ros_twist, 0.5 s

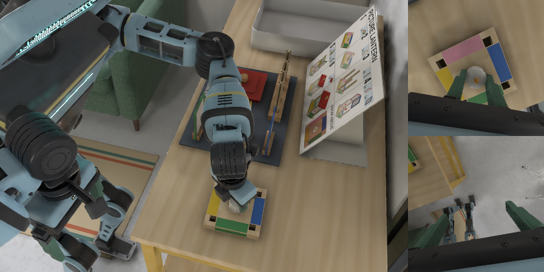R 365 -257 292, 0 0 -100, 0 -100 0, 110. L 563 45 45, 10 17 -98, 87 -49 0, 36. Base. Camera 695 -487 904, -26 61 -75, 92 39 0

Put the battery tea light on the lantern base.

right_twist: {linear: {x: 0.000, y: 0.000, z: 0.000}, angular: {x: 0.00, y: 0.00, z: 0.00}}
right_gripper: {position: 0.110}
left_twist: {linear: {x: -0.003, y: -0.002, z: -0.013}, angular: {x: 0.05, y: -0.03, z: -0.01}}
left_gripper: {position: 0.000}
cmd_vel: {linear: {x: 0.000, y: 0.000}, angular: {z: 0.000}}
